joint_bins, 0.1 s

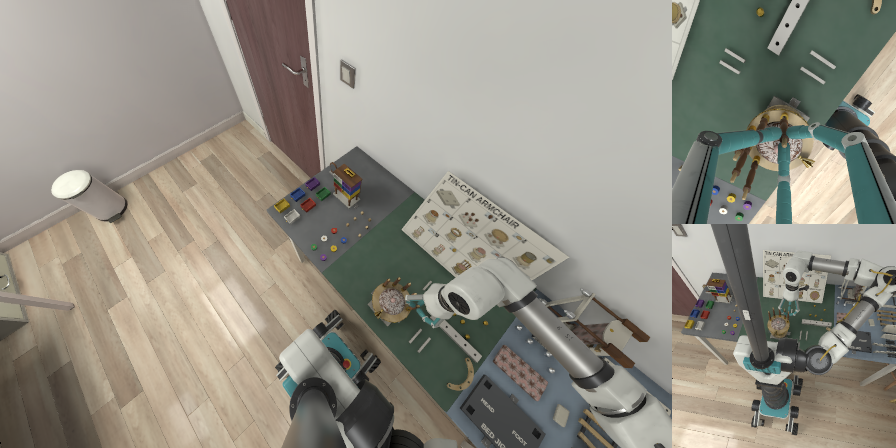R joints 124 40 -99 121 -66 83 79, 366 -48 1003, 0 7 -100, -100 -2 0, 8, tips 0 -10 199, 9 5 199, -10 6 200. Torso joints 268. Base. Camera 114 41 1772, 30 33 -89, 74 -68 0

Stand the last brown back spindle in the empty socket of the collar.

128 128 128 128 128 128 128 0 128 128 128 128 128 128 128 128 128 128 128 128 128
